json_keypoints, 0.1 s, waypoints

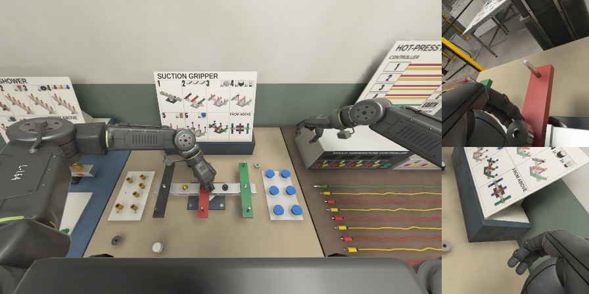R 509 -328 221, 0 0 -100, 77 64 0, 40, tips 13 13 105, 20 65 106, 5 65 105, -9 34 55, -18 33 50. L 358 61 119, 1 0 -100, 73 68 1, 23, tips 14 -22 104, 20 -58 105, 5 -57 105, -8 -34 49, -18 -33 45. Base. Head 0 52. Camera 129 -1 649, 61 0 -79, 0 -100 0
{"right": {"points": [509.6, -328.9, 341.2, 486.1, -347.7, 221.3, 531.9, -309.2, 221.2], "thumb": [12.6, 12.8, 104.5], "index": [20.1, 65.5, 105.5], "middle": [5.5, 65.0, 104.9], "ring": [-8.5, 34.2, 55.4], "little": [-17.7, 33.3, 49.9]}, "left": {"points": [356.8, 61.1, 238.6, 373.9, 75.4, 118.7, 342.5, 46.2, 118.5], "thumb": [13.7, -22.3, 103.9], "index": [19.7, -58.1, 105.0], "middle": [4.9, -57.5, 105.0], "ring": [-8.0, -33.8, 49.5], "little": [-17.7, -33.4, 44.5]}, "base": [0.0, 0.0, 0.000], "head": [-0.002, 0.909]}

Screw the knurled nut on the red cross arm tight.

{"right": {"points": [508.9, -328.4, 341.4, 485.8, -347.9, 221.4, 531.3, -309.0, 221.3], "index": [20.1, 65.6, 105.5], "middle": [5.4, 65.1, 104.9], "ring": [-8.6, 34.4, 55.5], "little": [-17.4, 33.3, 50.1]}, "left": {"points": [357.0, 60.9, 239.7, 369.7, 78.4, 119.7, 345.6, 42.5, 119.7], "thumb": [13.9, -21.7, 103.5], "index": [19.6, -59.1, 105.0], "middle": [4.9, -58.6, 105.0], "ring": [-8.1, -33.9, 49.9], "little": [-17.7, -33.3, 45.7]}, "base": [0.3, 0.2, 0.000], "head": [0.001, 0.907]}
